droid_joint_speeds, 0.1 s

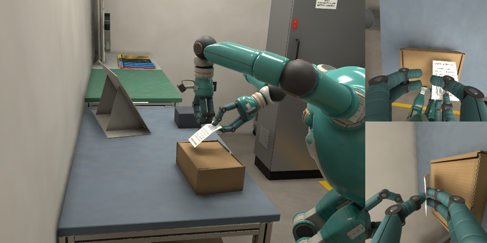R joints 127 12 -78 99 -145 85 91, 481 255 173, 78 40 -49, -42 -25 -87, 0, tips 0 -7 145, 12 6 146, -12 5 146. L joints 136 86 -94 91 -70 97 -27, 524 346 203, -1 1 -100, 50 -87 -1, 13, tips 0 16 129, 12 -15 131, -12 -15 130. Torso joints 371. Base. Camera 348 1451 566, 20 -93 -31, -97 -22 5

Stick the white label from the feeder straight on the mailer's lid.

[0.07, -0.34, 0.01, -0.44, 0.03, -0.09, -0.06, 1.00, 0.000, 0.000, 0.000, 0.000, 0.000, 0.000, 0.000, 0.000, 0.000, -0.01, -0.02, -0.01, 0.00, 0.00, -0.01, 0.01, 0.89, 0.000, 0.000, 0.000, 0.000, 0.000, 0.000, 0.000, 0.000, 0.000, 0.005, 0.000, 0.000, 0.00]
